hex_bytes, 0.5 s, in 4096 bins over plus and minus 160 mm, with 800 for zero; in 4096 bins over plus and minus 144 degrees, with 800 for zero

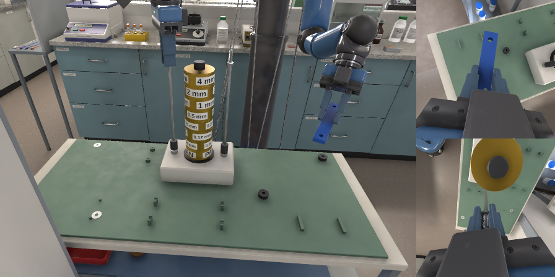R -92 202 646, 0 100 0, 34 0 -94, 15. L 309 316 580, -30 82 -49, -85 0 52, 27. Base. Camera 547, 1 56 83, 100 -2 0

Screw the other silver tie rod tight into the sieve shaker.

803804804800802B94FFF800800800800800800FFF800800800
